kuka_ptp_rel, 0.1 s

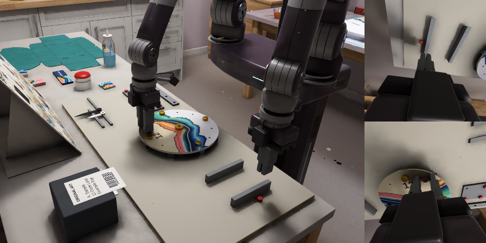R joints -19 36 29 80 0 34 19, 476 -48 52, 1 0 -100, -1 -100 0, 27. L joints 23 18 29 110 0 23 -23, 365 317 94, 1 0 -100, 0 -100 0, 3. Torso joints 715. Base. Camera 863 685 562, -50 -70 -51, -83 56 3

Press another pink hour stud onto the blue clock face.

R: PTP_REL {A1 -0.01, A2 -0.84, A3 -0.21, A4 0.43, A5 0.00, A6 0.60, A7 0.01}
L: GRIP(6.3)
